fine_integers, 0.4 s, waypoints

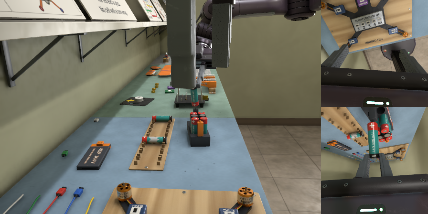R 576 -104 156, -8 74 -67, -99 -11 0, 20. L 379 388 289, 0 0 -100, 0 -100 0, 110. Base. Camera 286 672 333, 44 -85 -29, -89 -45 -4
57649,-10426,15579,-18276,16457,8174,2004,37873,38847,28892,31400,-9,-46,11000,0,0,0

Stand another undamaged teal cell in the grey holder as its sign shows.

57598,-10242,15700,-17877,16092,8595,1180,37828,38856,28906,31406,-8,-21,11000,0,-2,1
